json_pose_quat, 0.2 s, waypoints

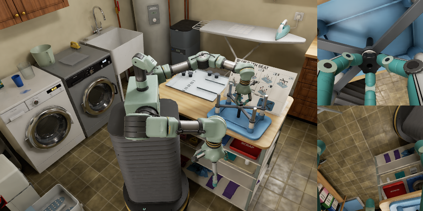R 334 -457 1111, 0 0 -100, 0 100 0, 142, tips 0 -82 147, 71 41 147, -71 41 147. L 625 109 989, -1 0 -100, 87 -49 -1, 25, tips 0 20 147, 18 -11 146, -18 -10 146. Base. Camera 188 -1055 1952, -6 78 -63, 100 1 -9
{"right": {"position": [0.334, -0.457, 1.111], "rotation": [0.001, 0.000, -1.000, -0.001], "gripper": 0.142, "thumb": [0.000, -0.082, 0.147], "index": [0.071, 0.041, 0.147], "middle": [-0.071, 0.041, 0.147]}, "left": {"position": [0.625, 0.109, 0.989], "rotation": [0.003, -0.864, -0.504, 0.004], "gripper": 0.025, "thumb": [0.000, 0.020, 0.147], "index": [0.018, -0.011, 0.146], "middle": [-0.018, -0.010, 0.146]}, "base": [0.000, 0.000, 0.000]}

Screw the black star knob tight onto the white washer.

{"left": {"position": [0.625, 0.111, 0.989], "rotation": [0.005, -0.978, -0.208, 0.003], "gripper": 0.010, "thumb": [-0.001, 0.009, 0.142], "index": [0.006, -0.003, 0.140], "middle": [-0.001, -0.004, 0.138]}}
